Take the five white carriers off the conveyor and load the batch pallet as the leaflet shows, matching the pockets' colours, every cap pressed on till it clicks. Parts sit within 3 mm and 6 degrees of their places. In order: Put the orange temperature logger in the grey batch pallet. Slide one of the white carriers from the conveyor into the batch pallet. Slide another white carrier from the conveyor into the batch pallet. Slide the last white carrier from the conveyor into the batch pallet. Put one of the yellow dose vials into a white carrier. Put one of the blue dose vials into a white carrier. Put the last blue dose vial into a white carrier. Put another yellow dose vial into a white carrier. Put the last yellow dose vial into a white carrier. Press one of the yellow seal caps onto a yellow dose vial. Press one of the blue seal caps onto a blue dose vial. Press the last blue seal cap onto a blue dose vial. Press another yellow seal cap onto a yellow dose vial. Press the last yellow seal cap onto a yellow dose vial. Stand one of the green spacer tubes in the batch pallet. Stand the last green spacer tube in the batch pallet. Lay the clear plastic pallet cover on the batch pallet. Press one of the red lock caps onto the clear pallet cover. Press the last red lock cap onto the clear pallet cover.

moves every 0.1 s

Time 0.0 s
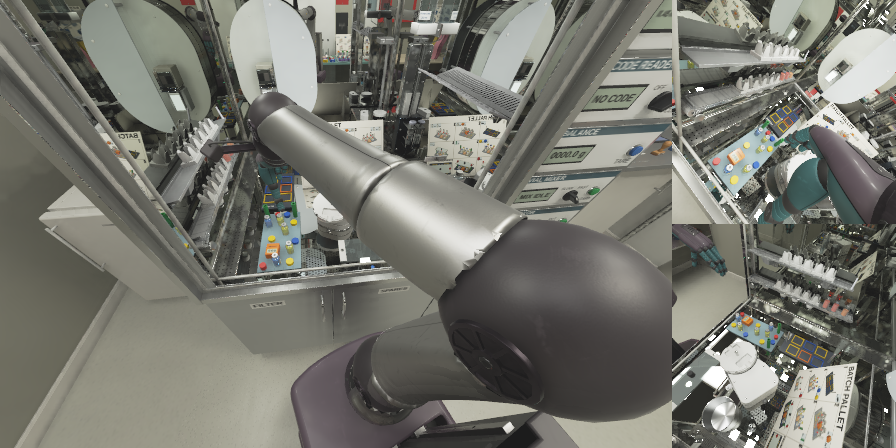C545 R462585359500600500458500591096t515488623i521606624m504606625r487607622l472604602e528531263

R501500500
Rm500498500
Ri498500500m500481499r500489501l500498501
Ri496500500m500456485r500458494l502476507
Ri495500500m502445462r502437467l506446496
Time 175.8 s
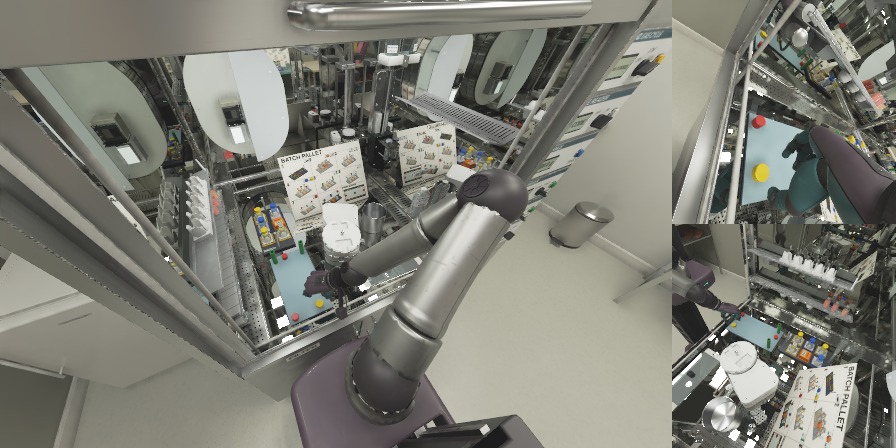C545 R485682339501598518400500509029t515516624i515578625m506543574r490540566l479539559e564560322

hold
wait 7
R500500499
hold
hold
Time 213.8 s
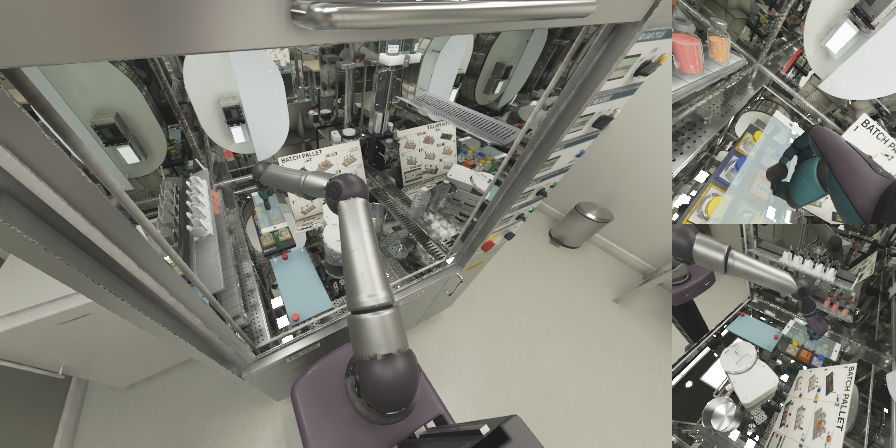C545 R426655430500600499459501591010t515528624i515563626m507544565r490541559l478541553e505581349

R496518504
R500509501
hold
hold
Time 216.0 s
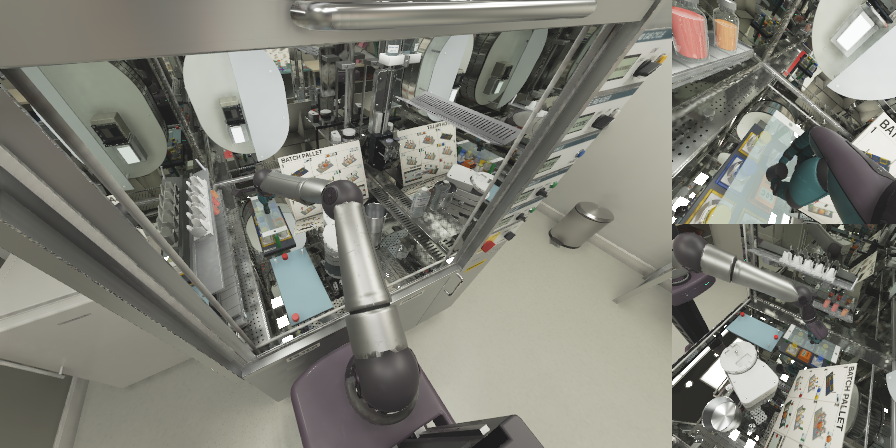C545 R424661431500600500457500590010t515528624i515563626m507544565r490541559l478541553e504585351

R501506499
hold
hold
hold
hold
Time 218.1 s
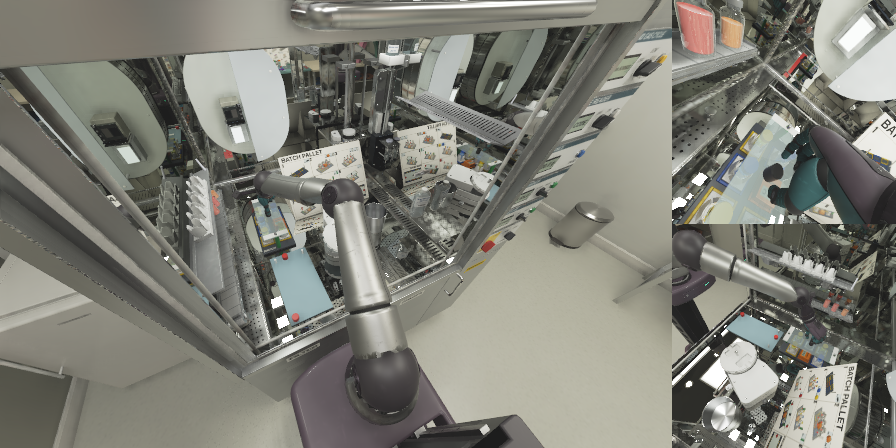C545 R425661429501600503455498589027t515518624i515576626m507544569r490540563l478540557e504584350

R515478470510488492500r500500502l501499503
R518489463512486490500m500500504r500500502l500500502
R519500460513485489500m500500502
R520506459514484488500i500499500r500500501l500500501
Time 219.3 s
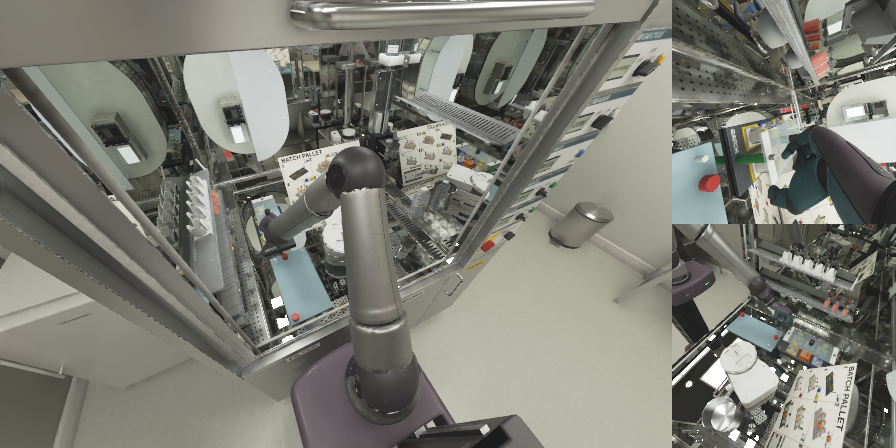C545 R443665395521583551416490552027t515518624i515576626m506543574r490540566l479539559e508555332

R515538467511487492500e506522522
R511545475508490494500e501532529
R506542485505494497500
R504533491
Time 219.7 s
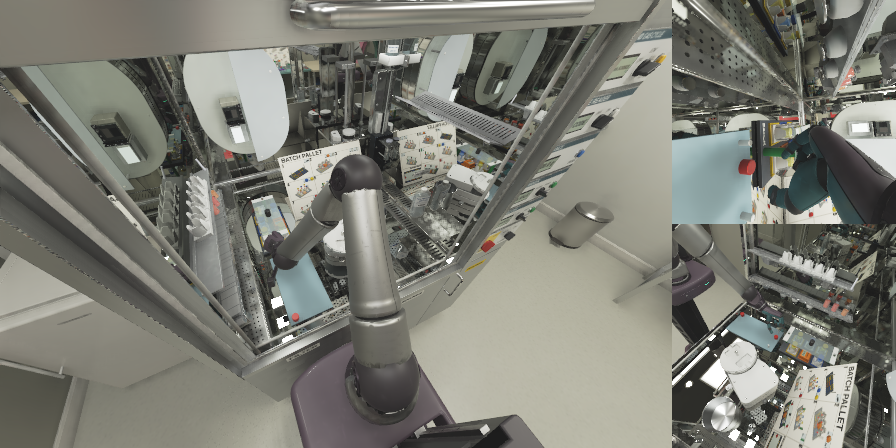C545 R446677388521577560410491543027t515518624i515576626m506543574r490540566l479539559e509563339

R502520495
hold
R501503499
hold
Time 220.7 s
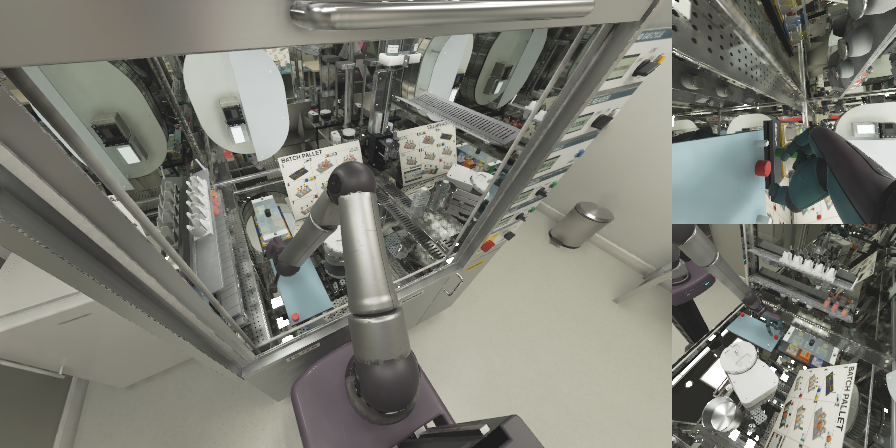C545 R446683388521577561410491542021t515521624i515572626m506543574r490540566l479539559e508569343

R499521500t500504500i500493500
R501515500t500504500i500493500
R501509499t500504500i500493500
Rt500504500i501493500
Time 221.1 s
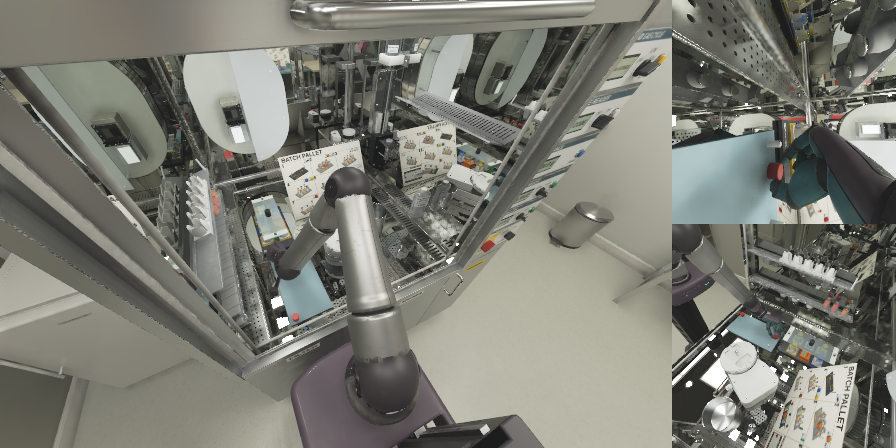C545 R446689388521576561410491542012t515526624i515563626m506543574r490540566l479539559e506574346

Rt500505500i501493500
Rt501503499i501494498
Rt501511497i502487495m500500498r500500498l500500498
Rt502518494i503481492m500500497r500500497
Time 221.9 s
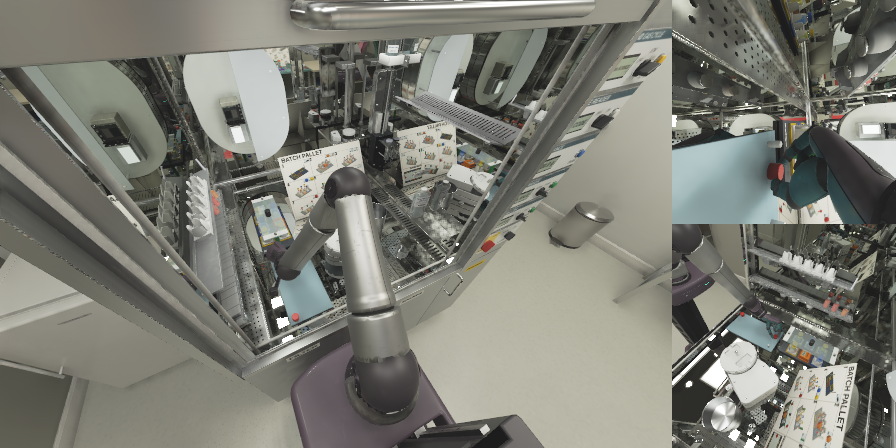C545 R446689387521577561410491542009t515528624i516560625m506544570r491540561l479540556e506574346

R502466500m500500497r500500497l500500498e508473484
R502451502e511461474
R499441510500498500500m500500497r499501497l500501498e512455467
R493438519500495500500e512458466
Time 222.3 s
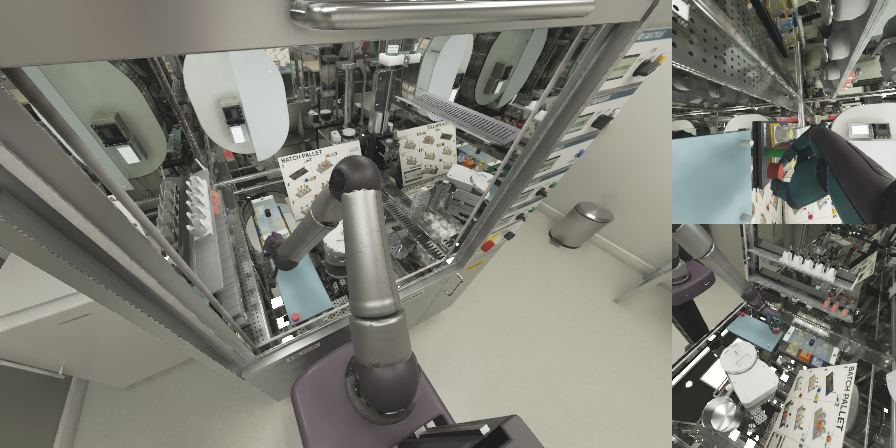C545 R446674389520576561409491541009t515528624i516560625m506544566r490541558l479540553e509563339

R485446533500492500500m500500497l500501498e510471476
R479457546500489500500e506487489
R474470556500487500500m500501498r500501499l500501498e502503504
R472479561500485500500
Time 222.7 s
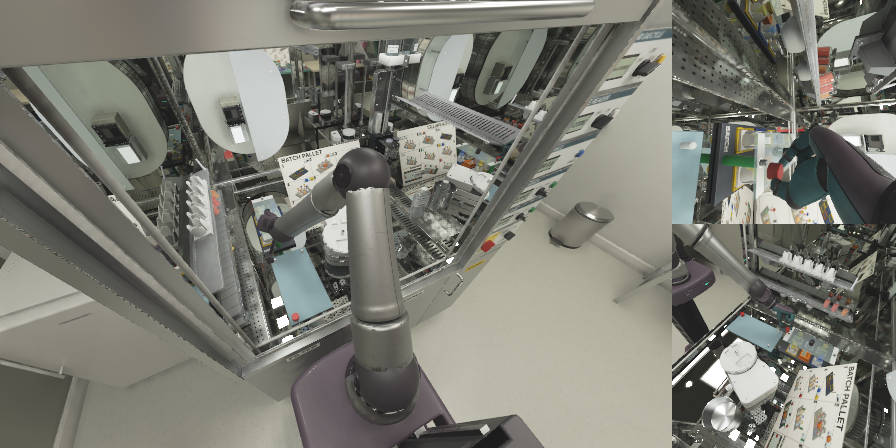C545 R438661404513577563405492530010t515528624i516560625m506545564r490541557l478541551e511557334

R471484563500485500500
R471487564500485500500m500500499r500502499
R470488564501485501500
R470489565501486501500
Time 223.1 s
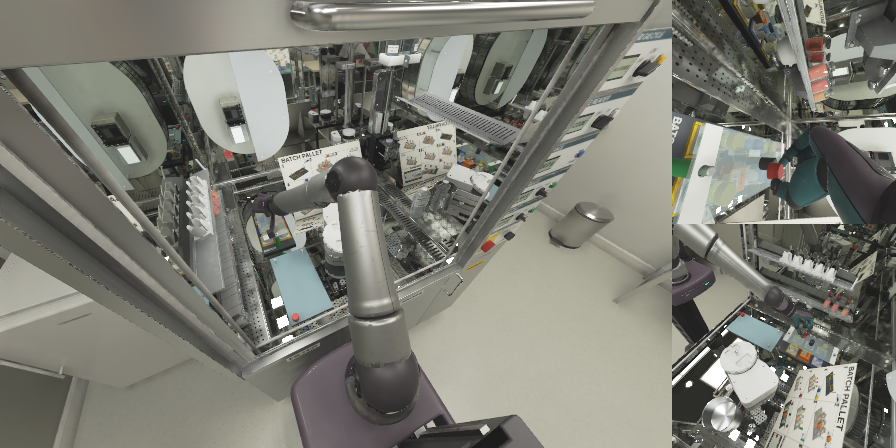C545 R430658421504577564402492517010t515528624i516560625m506545563r490543556l478542551e508564340

R470489566501490501500
R470490566500495500500
R470491563500503500500
R470493559500510500500
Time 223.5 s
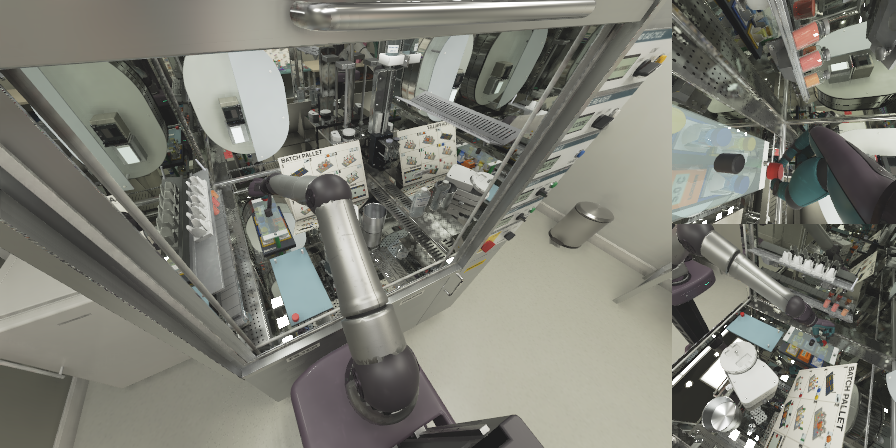C545 R420655442500577564401491510010t515528624i516560625m506545563r490543556l478542550e496578345

R471503550501513500500
R474515540502514500500
R479524525502510500500
R486526512
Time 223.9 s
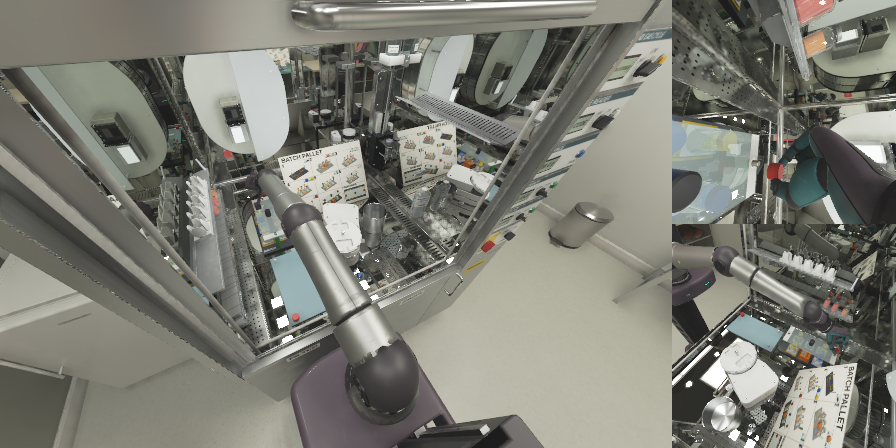C545 R413659458509577563403492524010t515528624i516560625m506545563r490543556l478542550e479599345

R493519503
hold
R501504499
hold
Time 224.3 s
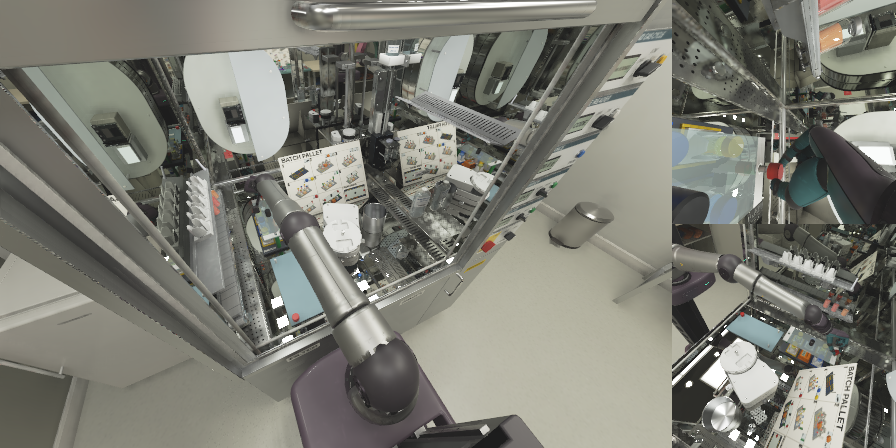C545 R411663458510576564404492525010t515528624i516560625m506545563r490543556l478542550e477606346

hold
hold
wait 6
R502499498
hold
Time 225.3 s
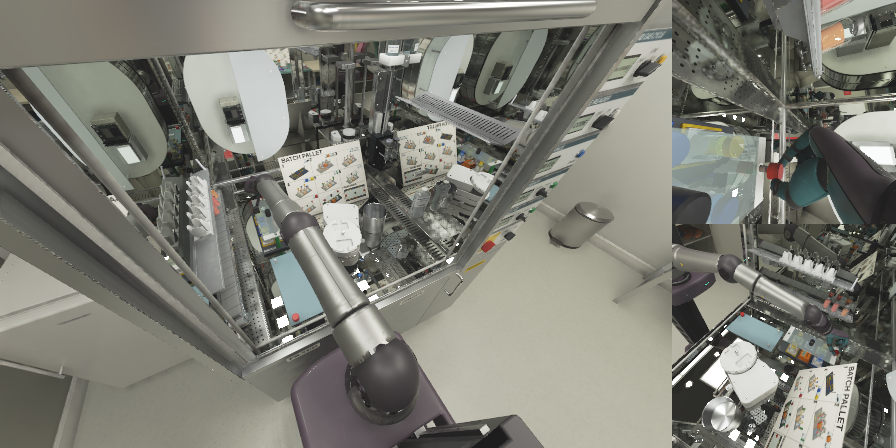C545 R411663458510576564404491525010t515528624i516560625m506545563r490543556l478542550e477606346

hold
hold
R501500500500500499500
R499501501501500498500
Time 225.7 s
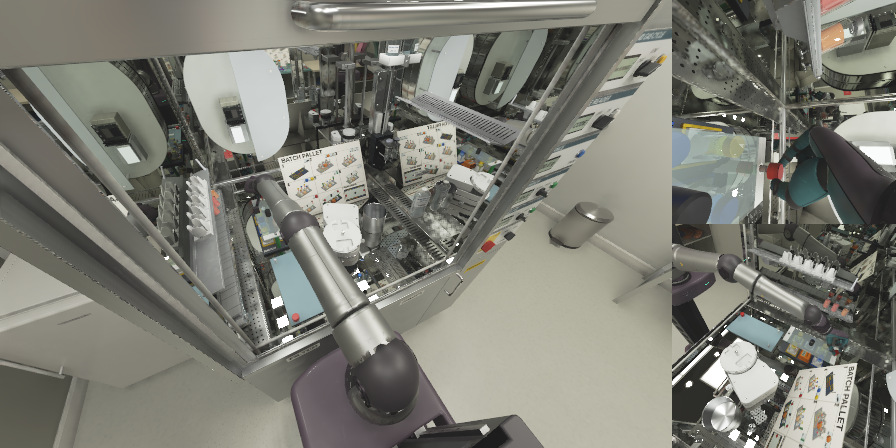C545 R411663458510576564404492525010t515528624i516560625m506545563r490543556l478542550e477606346

R499502501
R500502500501500498500
R501504499
R501506499
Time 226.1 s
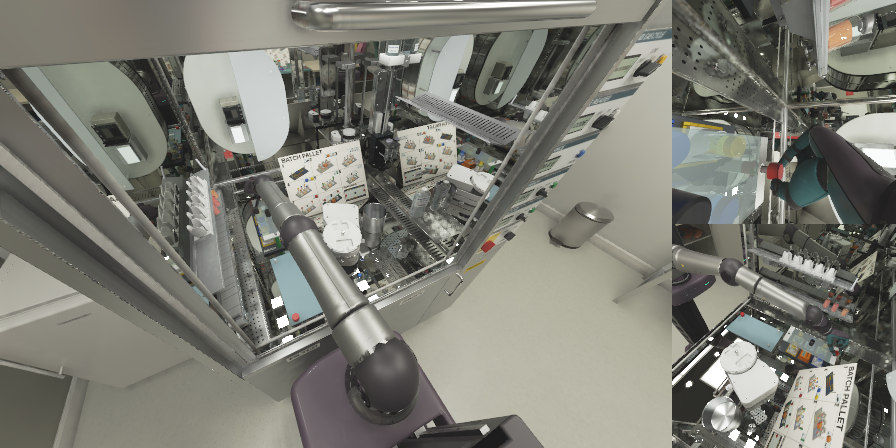C545 R411664459512576564403494525010t515528624i516560625m506545563r490543556l478542550e476610346

R501509499
R502512498
R502513498
R502513498
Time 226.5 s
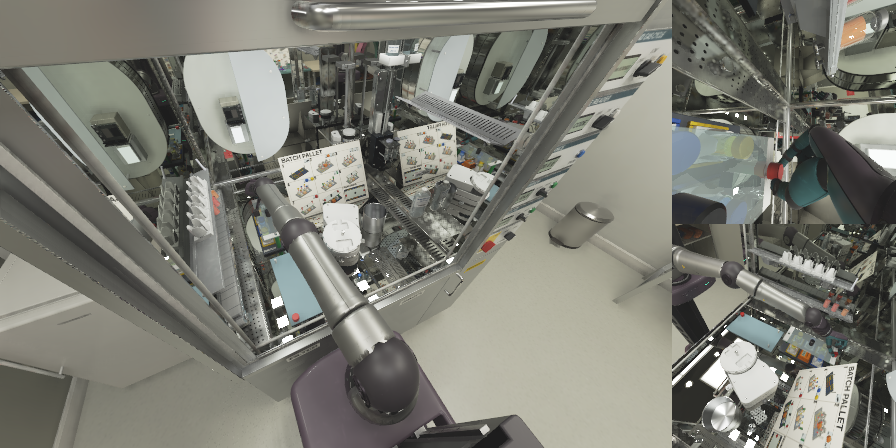C545 R411668459512575565403494525010t515528624i516560625m506545563r490543556l478542550e476612346

R502511498
R502509499
R502503499
R503496499
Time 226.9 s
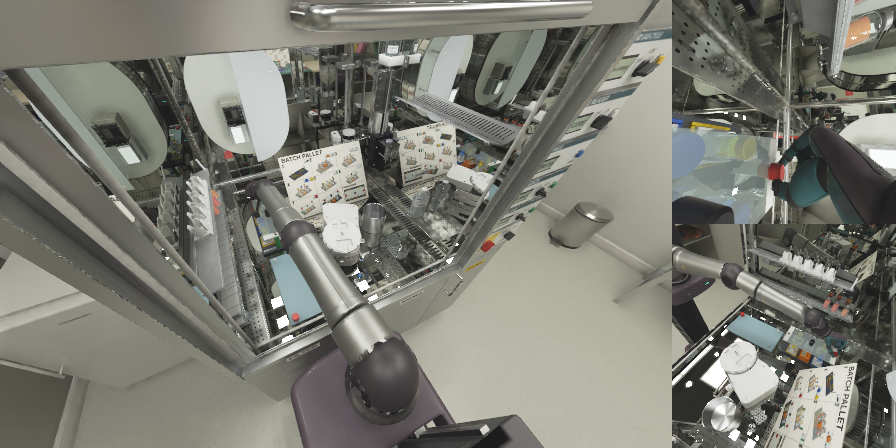C545 R410668459512575565403493525010t513528624i516560625m506545563r490543556l478542550e476614346

R503495499t505521494i503482494
hold
hold
hold
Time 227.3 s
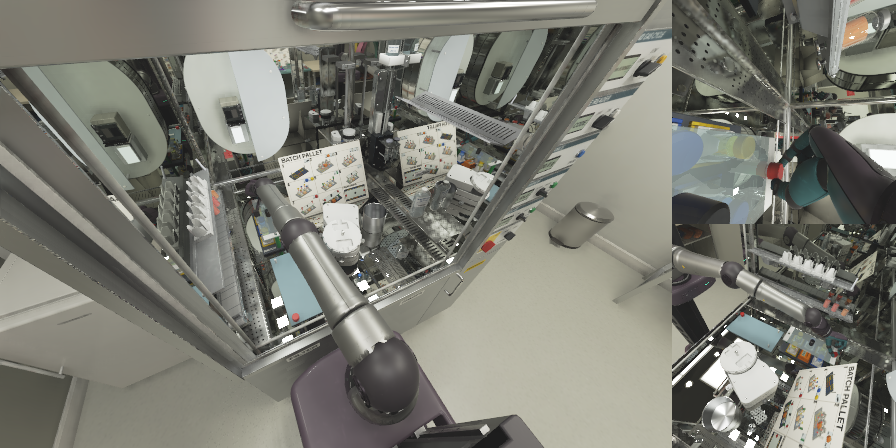C545 R411668459512576564403494525010t515528624i515560626m506545563r490543556l478542550e476612346

hold
hold
R502496499
hold
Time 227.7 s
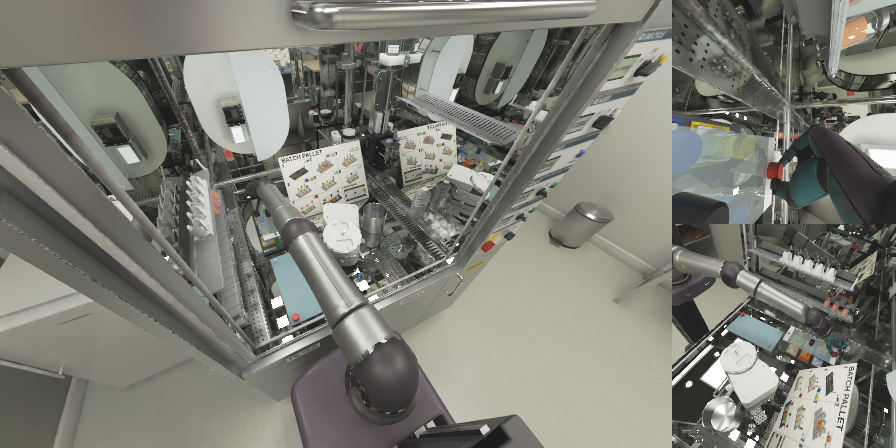C545 R411668459512576564403494525010t516528624i515560626m506545563r490543556l478542550e476612346

hold
Rt502516495i503485495
R502498499t500505499i501495499
Rt500499500i500501500
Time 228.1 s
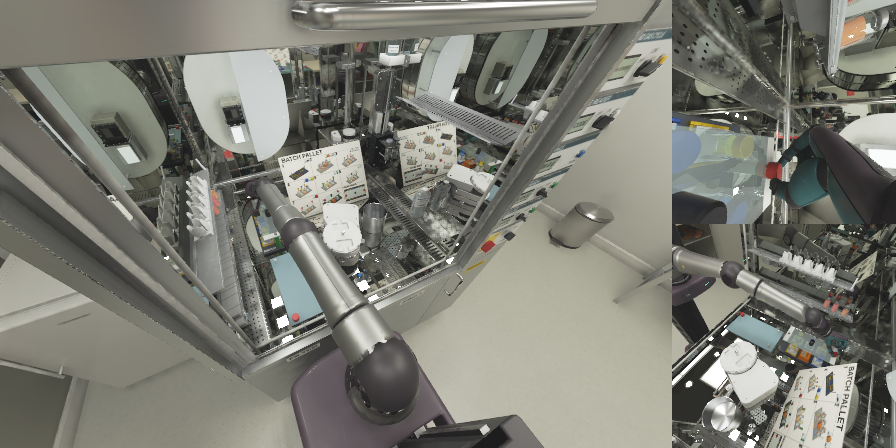C545 R411667459512576564403494525011t517527624i516561626m506545563r490543556l478542550e476612346

R502497498t499497500i499503500
R502491498t499496500i499505500
R503483496t499487500i499516499m500499505r500498504l500498504
R506471489498500500500t499491500i499513499m500499504l500499503
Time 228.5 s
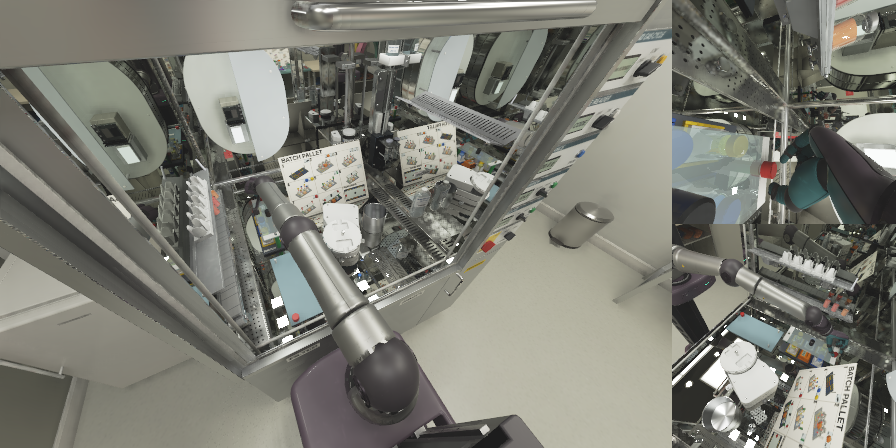C545 R411664459512575565403494525024t516519625i515571626m506544565r490542558l478541552e476610346

R510462479497499500500t500496500m500499508r500498507l501498506
R517465465496498500500t499501500i500502500m500500506r500500504l501499503e510421483
R522476452494496500500m500500506r500500504l500500502e519419481
R527491441493496500500i500499500r500500502l500500502
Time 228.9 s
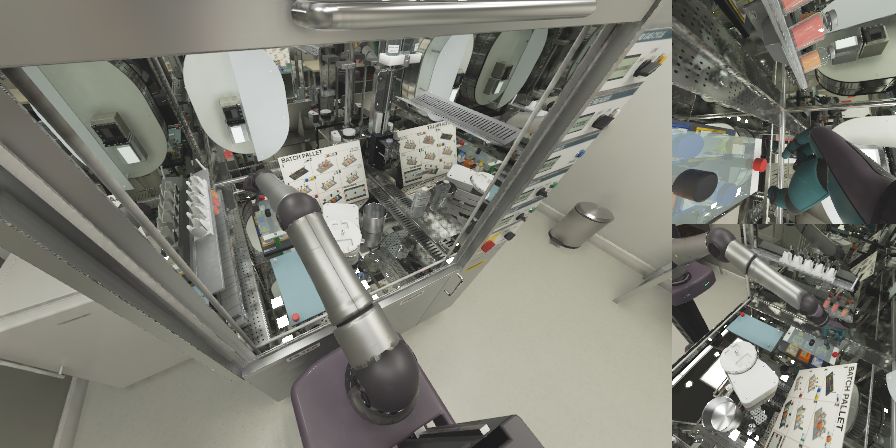C545 R415655448510578562403495523028t515517625i515576625m506544573r490541563l478540556e479587341

R529501435492495500500t500501500m500500502r500500502
R529508431492495500500r500500502
R529511430491494500500l501500502
R529512430491494499500r500499501
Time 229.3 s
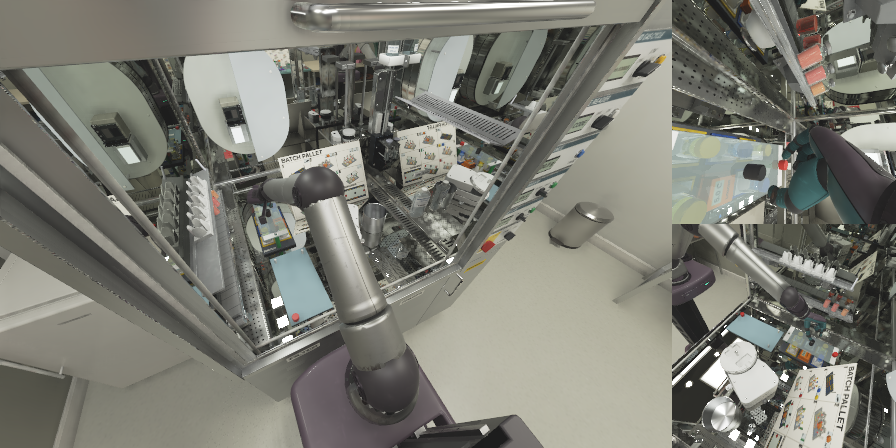C545 R424657427507583555402496518027t515518625i515576625m506544574r490541566l479539559e491568337

R530512431491494499500
R530512431491495499500
R531513432491495500500
R531513432491495500500
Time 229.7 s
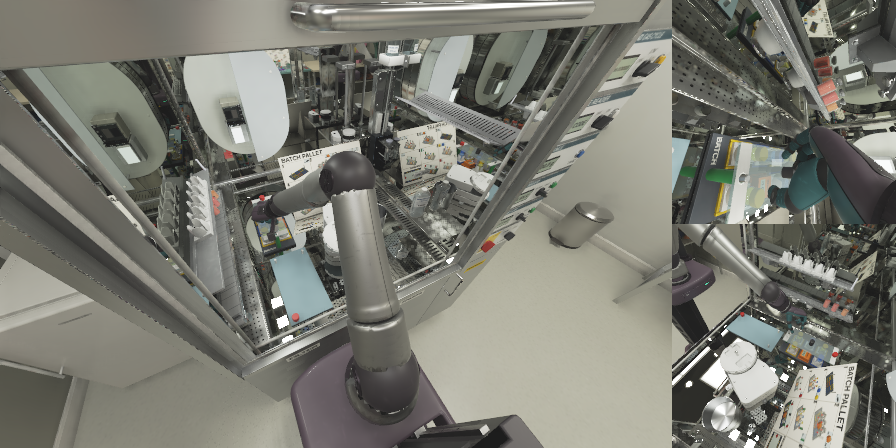C545 R433661406504587548401498513027t515518625i515576625m506544574r490540566l479539559e505558334

R531513432491495500500
R530512432492494500500
R530512432491494500500
R530512432491495500500
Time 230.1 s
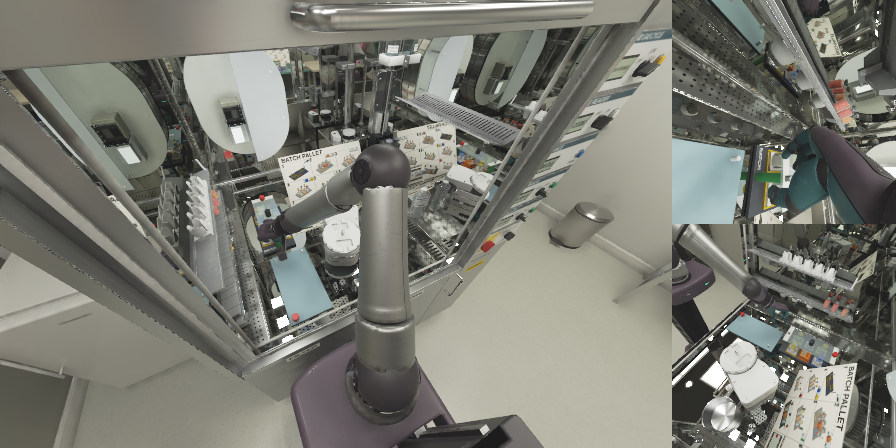C545 R442665384502591541400499507027t515518625i515576625m506544574r490540566l479539559e519554332

R530512432491495499500
R529512432492495499500
R529512432492494500500
R529512433492494500500
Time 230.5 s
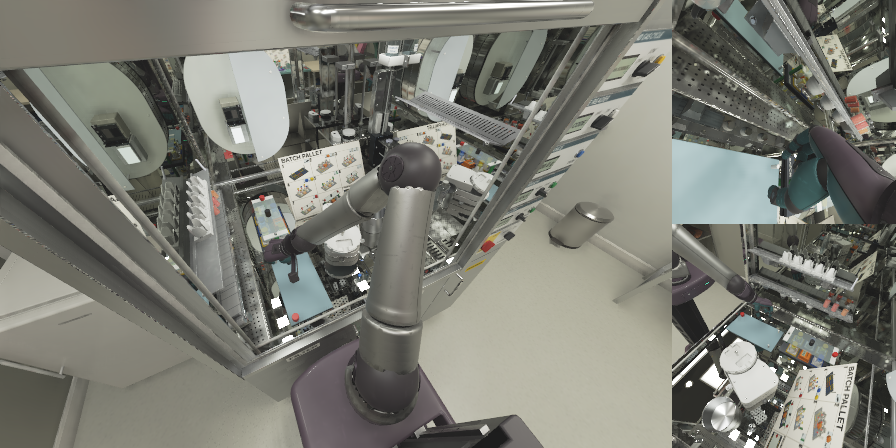C545 R451670363500594533400500501027t515518625i515576625m506544574r490540566l479539560e530552330

R530512433491495500500
R529512433491495500500
R529513432491495500500e532507497
R528514434492495500500e531511500
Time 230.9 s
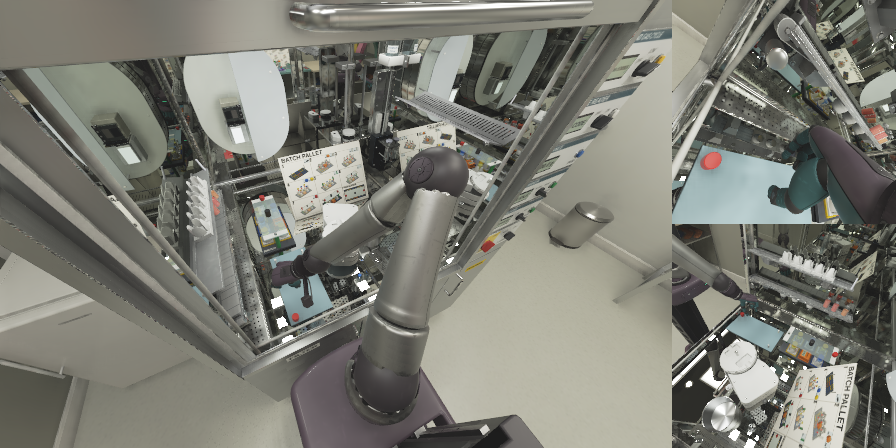C545 R459674342499597524400500496027t515518625i515576625m506544574r490540566l479539559e541553328

R527516438493495499500e528515505
R521517450494496499500e521518510
R514517466e514520514
R508513481497498500500e508516513
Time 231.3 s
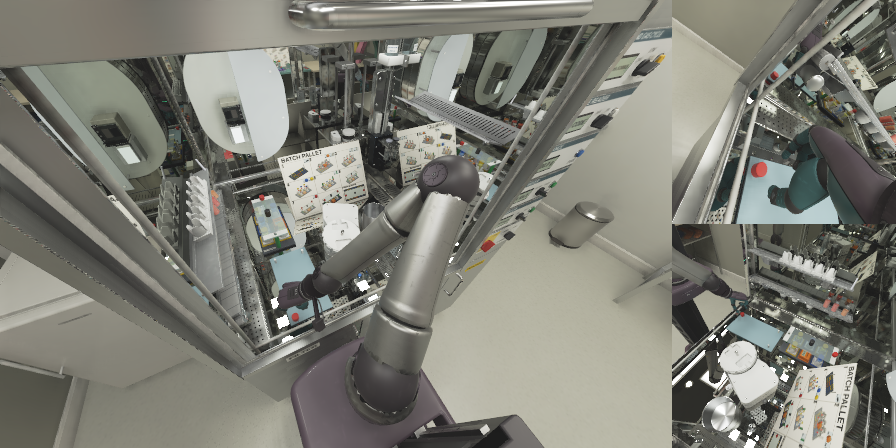C545 R466679327499598518400500492027t515518625i515576625m506544574r490540566l479539560e548559331

R504508491e503510508
hold
hold
hold
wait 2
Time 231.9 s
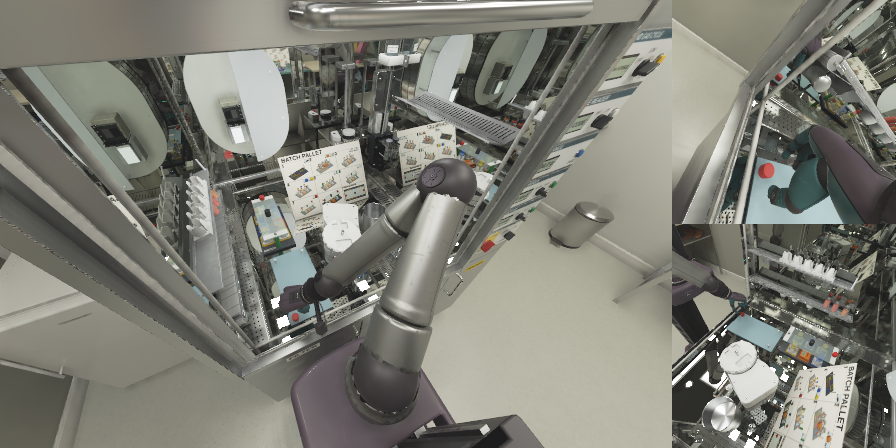C545 R466681325498599517400500491027t515518625i515576625m506544574r490540566l479539559e549561333

hold
hold
R500501499
R499502500
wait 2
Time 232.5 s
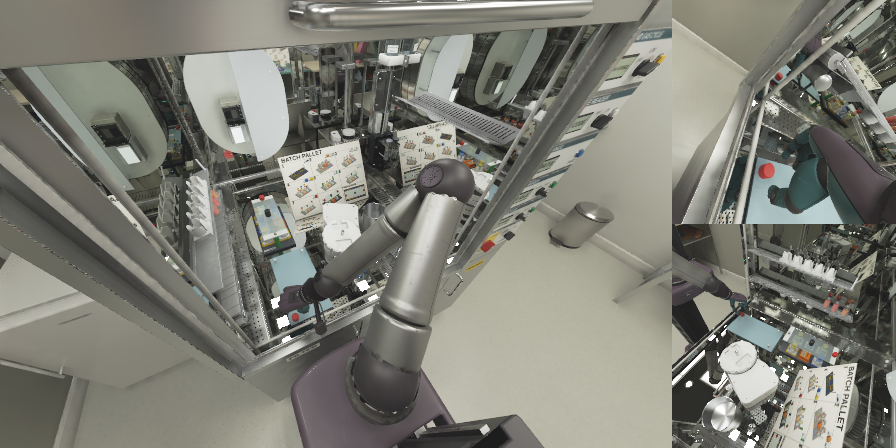C545 R466681326498599517400500491027t515518625i515576625m506544574r490540566l479539559e549562333

hold
hold
R499508498t500505500i500495500
R497517498501501500500
R497521498t500505500i500495500
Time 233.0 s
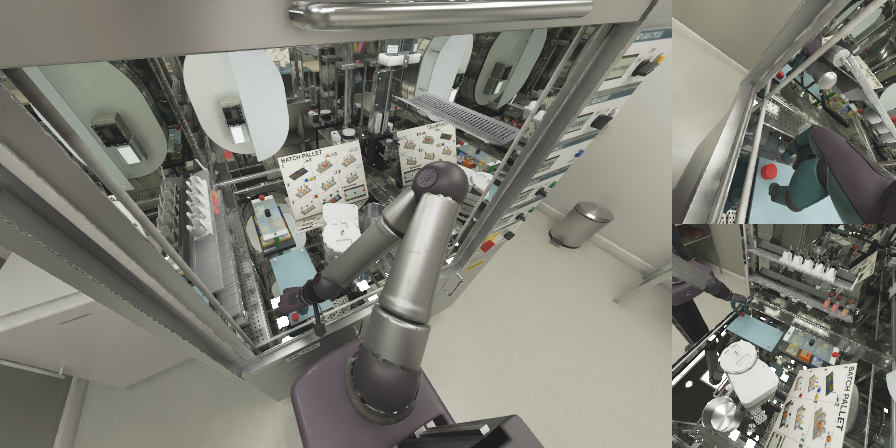C545 R465684325498598517400500491021t515522625i515572625m506544574r490540566l479539560e548564336

R498520499t500505500i500495500
R499515499t500505500i500495500
R500509499t500505500i500495500
Rt500505500i500495500
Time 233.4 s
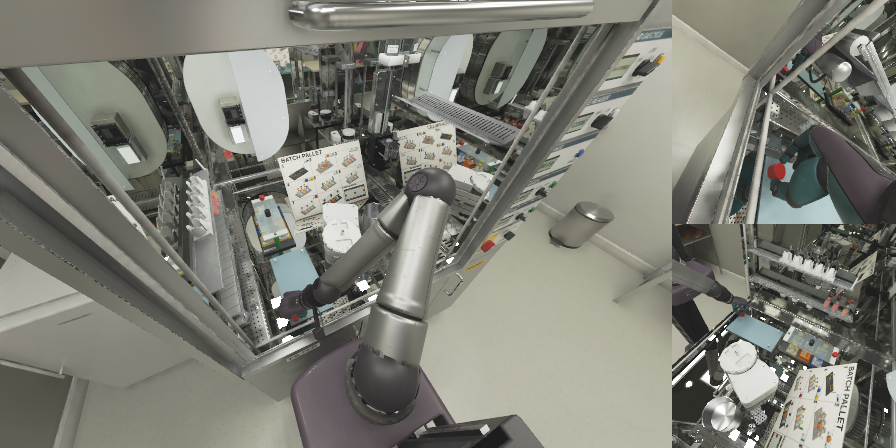C545 R465689325499598518400500492012t515527625i515566625m506544574r490540566l479539560e548571341

Rt500505500i500495500
Rt500502500i501495500
Rt501505499i501495499
Rt501513496i502488496m500500498r500500498l500500498
Rt502520493i503482493m500500497r500500497
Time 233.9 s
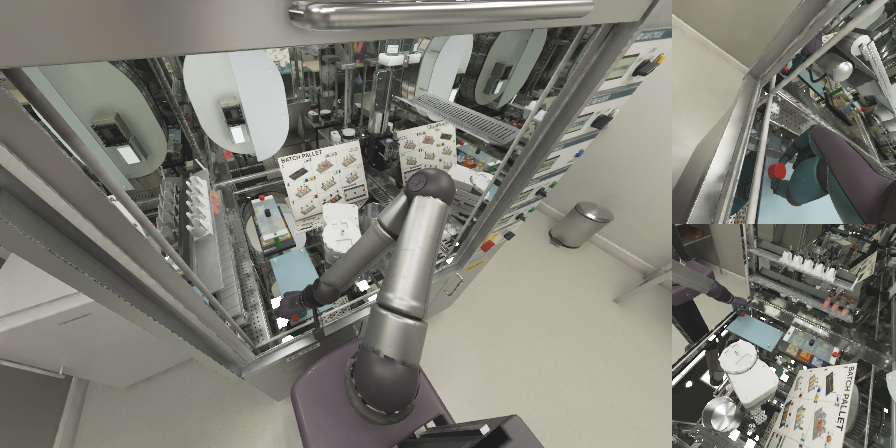C545 R465689325499598518400500492009t515530625i515564626m506544574r490540565l479539559e548572342

R501499499t502520493i503481493m500500497l501500497
R501493501t502521493i503480493m500500497r500500497
R500485505500501500500m500500497r500500497l501500498
R495476519500505500500m500500497l500500498
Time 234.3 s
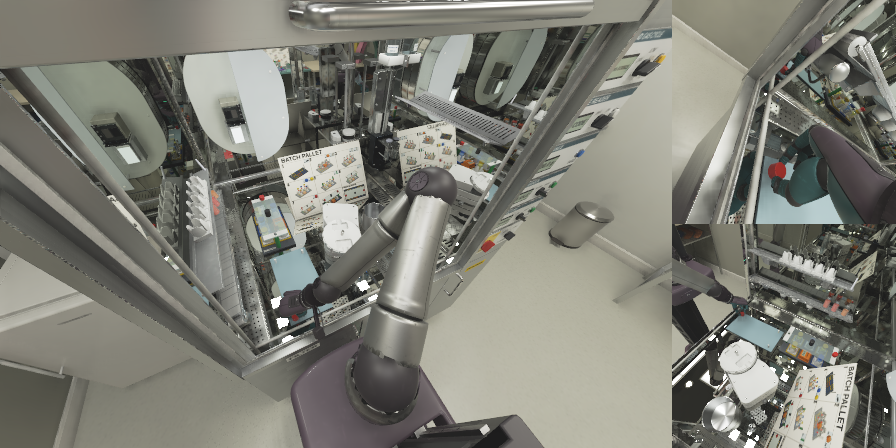C545 R465687326499598518400500492008t515531624i515563625m507544570r490540562l479539556e548569340

R489470536500509500500m500500497r500500497l500500498
R483471552500513500500
R478473561500516500500m500500497r500501497l500501498
R475476567500517501500
